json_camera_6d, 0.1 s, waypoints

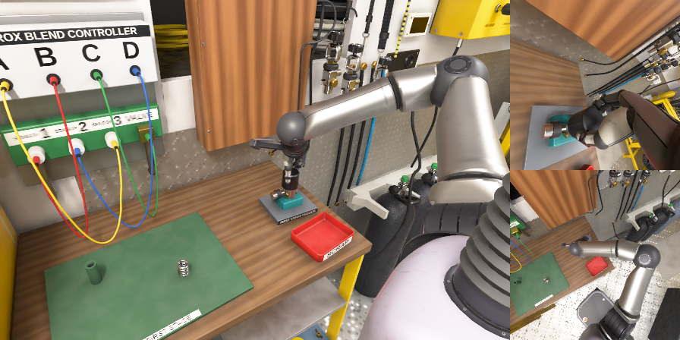R 95 12 799, -2 84 54, 33 -50 80, 36, tips 13 14 105, 20 63 105, 4 63 105, -8 34 49. Base. Camera 553, 3 -84 -54
{"arm": {"position": [0.095, 0.012, 0.799], "rotation": [-0.943, -0.198, 0.267, 0.331, -0.502, 0.799], "gripper": 0.036, "thumb": [0.013, 0.014, 0.105], "index": [0.020, 0.063, 0.105], "middle": [0.004, 0.063, 0.105], "ring": [-0.008, 0.034, 0.049]}, "base": [0.000, 0.000, 0.000]}

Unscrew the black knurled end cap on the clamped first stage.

{"arm": {"position": [0.095, 0.013, 0.799], "rotation": [-0.824, 0.292, -0.487, -0.567, -0.454, 0.687], "gripper": 0.023, "thumb": [0.011, 0.038, 0.099], "index": [0.019, 0.051, 0.103], "middle": [0.005, 0.052, 0.102], "ring": [-0.008, 0.035, 0.048]}, "base": [0.000, 0.000, 0.000]}
